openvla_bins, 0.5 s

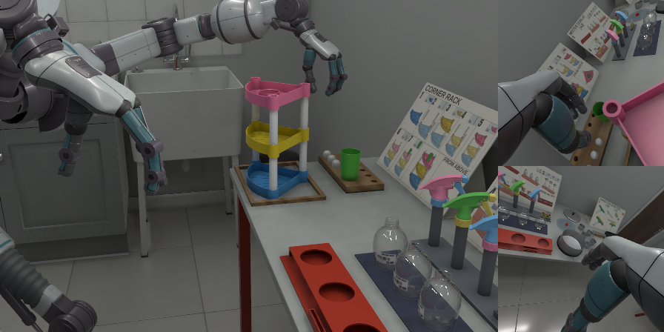R -192 7 744, 2 94 35, 94 10 -32, 119, tips 21 -14 152, 30 130 154, 6 130 155. L 214 -229 1588, 1 94 34, -83 -18 52, 33, tips 22 -32 153, 33 -85 154, 9 -85 154. Base. Camera 624, -1 -94 -35

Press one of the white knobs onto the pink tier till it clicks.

128 128 128 128 128 128 255 128 128 128 128 128 128 128 128 128 163 206 173 132 170 144 77 128 128 128 128 128 128 128 128 128 128 128 128
